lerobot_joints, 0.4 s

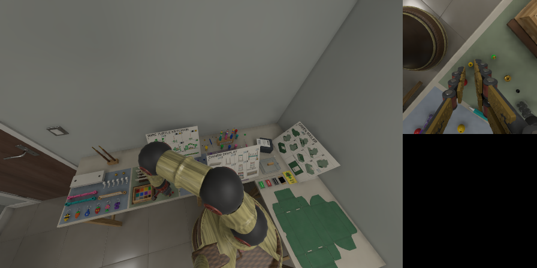R joints -43 33 54 82 -2 11 96, 376 315 36, 0 -1 -100, 79 62 -1, 16. Torso joints 426. Base. Camera 49 173 1109, 58 -21 -79, -33 -94 1
{"j1.pos": -42.5, "j2.pos": 32.9, "j3.pos": 54.0, "j4.pos": 82.4, "j5.pos": -2.0, "j6.pos": 11.0, "j7.pos": 96.2, "grip.pos": 12, "t1.pos": 425.6, "forward.pos": 0.0, "left.pos": 0.0, "turn_left.pos": 0.0}

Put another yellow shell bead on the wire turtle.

{"j1.pos": -42.5, "j2.pos": 34.3, "j3.pos": 54.1, "j4.pos": 81.3, "j5.pos": -1.6, "j6.pos": 10.4, "j7.pos": 95.9, "grip.pos": 12, "t1.pos": 425.6, "forward.pos": 0.3, "left.pos": 0.1, "turn_left.pos": 0.0}
